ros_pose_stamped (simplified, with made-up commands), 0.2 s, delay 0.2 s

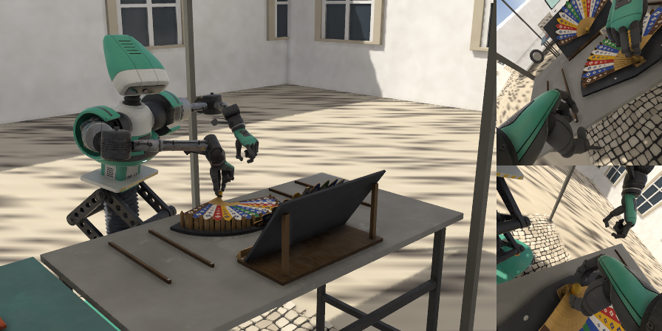R 468 -52 86, -1 0 -100, -19 98 0, 32, tips 15 23 124, 24 71 126, 7 70 125, -10 40 66, -22 39 60. L 456 202 121, 1 0 -100, -91 41 0, 17, tips 17 -24 107, 17 -69 108, 7 -43 74, -10 -40 66, -21 -39 60. Base. Camera 1425 -1797 757, -41 87 -28, 90 43 -1
right_pose: {position: {x: 0.4679, y: -0.0523, z: 0.0859}, orientation: {x: 0.097, y: -0.995, z: 0.002, w: 0.004}}
right_gripper: {position: 0.0323}
right_thumb: {thumb_x: 0.0146, thumb_y: 0.0233, thumb_z: 0.1239}
right_index: {index_x: 0.0241, index_y: 0.0708, index_z: 0.1255}
right_middle: {middle_x: 0.0066, middle_y: 0.0704, middle_z: 0.1249}
right_ring: {ring_x: -0.0102, ring_y: 0.0400, ring_z: 0.0660}
right_little: {little_x: -0.0217, little_y: 0.0388, little_z: 0.0597}
left_pose: {position: {x: 0.4560, y: 0.2016, z: 0.1208}, orientation: {x: -0.544, y: 0.839, z: -0.001, w: 0.003}}
left_gripper: {position: 0.0171}
left_thumb: {thumb_x: 0.0167, thumb_y: -0.0244, thumb_z: 0.1065}
left_index: {index_x: 0.0171, index_y: -0.0695, index_z: 0.1079}
left_middle: {middle_x: 0.0067, middle_y: -0.0434, middle_z: 0.0739}
left_ring: {ring_x: -0.0095, ring_y: -0.0397, ring_z: 0.0658}
left_little: {little_x: -0.0212, little_y: -0.0390, little_z: 0.0598}
base: {forward: 0.0000, left: 0.0000, turn_left: 0.000}

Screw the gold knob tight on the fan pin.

right_pose: {position: {x: 0.4691, y: -0.0535, z: 0.0849}, orientation: {x: 0.500, y: -0.866, z: 0.000, w: 0.003}}
right_gripper: {position: 0.0325}
right_thumb: {thumb_x: 0.0148, thumb_y: 0.0233, thumb_z: 0.1239}
right_middle: {middle_x: 0.0066, middle_y: 0.0703, middle_z: 0.1249}
right_ring: {ring_x: -0.0103, ring_y: 0.0404, ring_z: 0.0655}
right_little: {little_x: -0.0212, little_y: 0.0393, little_z: 0.0593}
left_pose: {position: {x: 0.4561, y: 0.2017, z: 0.1203}, orientation: {x: -0.544, y: 0.839, z: -0.001, w: 0.002}}
left_middle: {middle_x: 0.0067, middle_y: -0.0434, middle_z: 0.0740}
left_little: {little_x: -0.0211, little_y: -0.0390, little_z: 0.0599}
